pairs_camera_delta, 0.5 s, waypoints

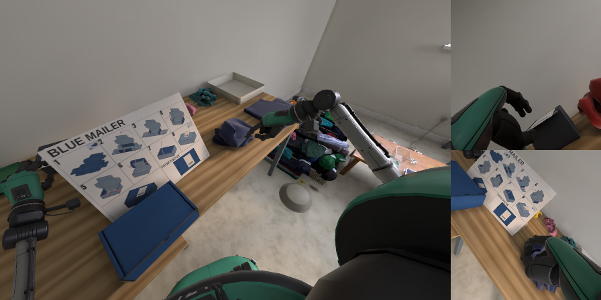R 143 -34 550, -10 65 76, -90 -38 20, 0, tips 33 78 94, 29 109 121, 5 40 64, -10 38 59, -22 38 55. L -621 73 519, -49 -25 84, 22 89 39, 29, tips 15 -25 124, 24 -68 125, 6 -69 125, -10 -40 66, -21 -39 60. Base. Head -20 42. Camera 1328, 3 -68 -74

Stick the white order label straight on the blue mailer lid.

R: position x=+0 y=+0 z=+0 thumb thumb_x=+0 thumb_y=+0 thumb_z=+0 index index_x=+0 index_y=+0 index_z=+0 middle middle_x=+0 middle_y=+0 middle_z=+0 ring ring_x=+0 ring_y=+0 ring_z=+0 little little_x=+0 little_y=+0 little_z=+0 | L: position x=-24 y=-15 z=+37 rotation rx=-0.1 ry=+0.0 rz=-0.1 thumb thumb_x=+0 thumb_y=+0 thumb_z=+0 index index_x=+0 index_y=+0 index_z=+0 middle middle_x=+0 middle_y=+0 middle_z=+0 ring ring_x=-1 ring_y=+0 ring_z=+0 little little_x=+1 little_y=+0 little_z=+0 | base forward=+0 left=+0 turn_left=+0.0
